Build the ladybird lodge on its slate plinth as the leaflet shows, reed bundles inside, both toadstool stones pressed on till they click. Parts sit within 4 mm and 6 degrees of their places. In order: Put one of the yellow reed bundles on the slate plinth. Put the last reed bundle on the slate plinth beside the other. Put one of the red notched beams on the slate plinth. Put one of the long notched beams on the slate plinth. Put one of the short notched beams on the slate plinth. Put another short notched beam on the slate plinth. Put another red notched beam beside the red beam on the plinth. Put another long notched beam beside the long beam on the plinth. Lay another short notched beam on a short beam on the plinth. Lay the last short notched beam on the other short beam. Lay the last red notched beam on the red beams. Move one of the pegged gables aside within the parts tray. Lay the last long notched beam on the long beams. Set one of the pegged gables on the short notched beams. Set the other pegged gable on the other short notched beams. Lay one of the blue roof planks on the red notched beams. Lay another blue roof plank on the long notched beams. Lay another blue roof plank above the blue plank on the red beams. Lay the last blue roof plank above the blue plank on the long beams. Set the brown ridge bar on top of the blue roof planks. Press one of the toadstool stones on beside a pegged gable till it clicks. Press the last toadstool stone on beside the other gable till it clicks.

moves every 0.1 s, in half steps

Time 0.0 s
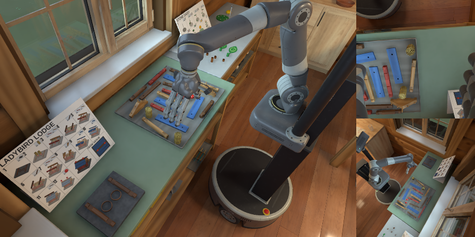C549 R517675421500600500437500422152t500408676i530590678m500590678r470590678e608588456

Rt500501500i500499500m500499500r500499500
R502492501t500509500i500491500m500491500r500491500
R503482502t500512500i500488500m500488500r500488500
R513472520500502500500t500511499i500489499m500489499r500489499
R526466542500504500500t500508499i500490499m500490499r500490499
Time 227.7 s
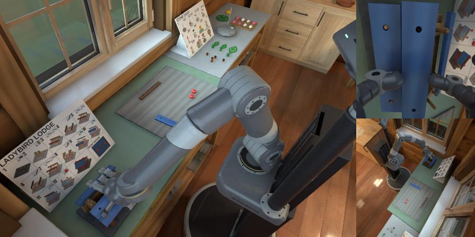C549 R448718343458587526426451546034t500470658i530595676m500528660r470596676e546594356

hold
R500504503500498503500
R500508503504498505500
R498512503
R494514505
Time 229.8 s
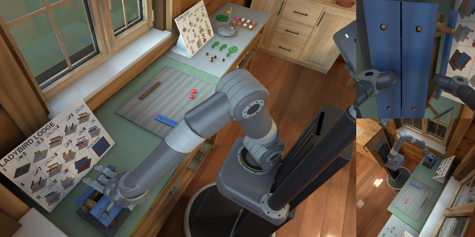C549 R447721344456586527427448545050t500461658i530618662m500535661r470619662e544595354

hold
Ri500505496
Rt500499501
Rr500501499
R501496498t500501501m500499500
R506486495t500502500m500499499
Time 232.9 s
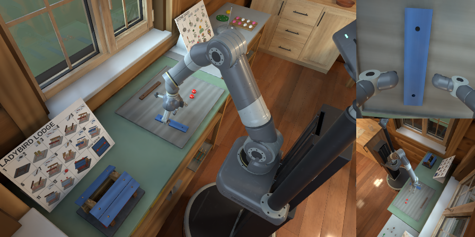C549 R503743463500600499546501589048t500463658i530624657m500534660r470625657e545600412

hold
hold
R500510500
R503522500503500500500
R503536500
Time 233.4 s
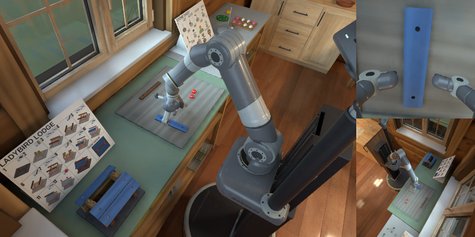C549 R504745463500600500546500589048t500463658i530624657m500534660r470625657e544601412

R503544500500502500500
R500540500
R500526500
R501512498
hold
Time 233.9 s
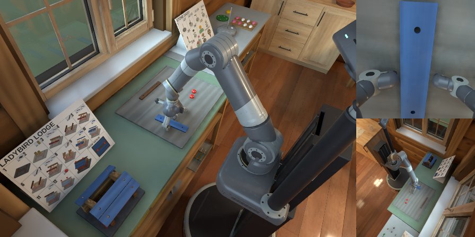C549 R504753463500600500547500588048t500463658i530624657m500534660r470625657e540605416

hold
Rt500504500m500496500
Rt500511500m500489500
Rt500511500
Rt500506500m500495500
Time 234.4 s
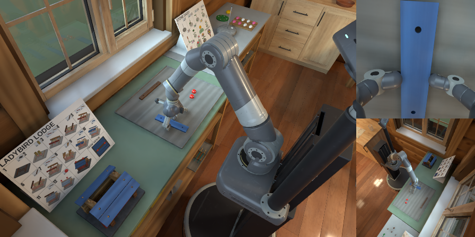C549 R504753463500600500547500588037t500469659i530624657m500529661r470625657e540605416

Rt500502498i500499501m500497498r500499501
Rt500503497i500494505m500493496r500494505
Rt500506497i500493506m500489495r500493506
Ri500492506m500490496r500492506
Rt500504499i500492506m500495499r500492506
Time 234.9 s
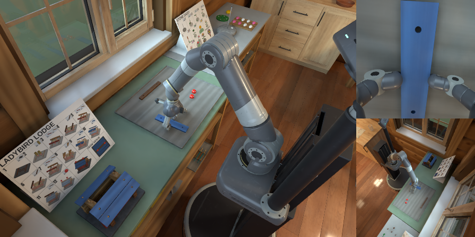C549 R504753463500600500547500588035t500469658i530617663m500528659r470617663e540605416

Rt500503499i500492506m500496499r500492506
Ri500493505r500493505
R500502500
R498494499
R500480497
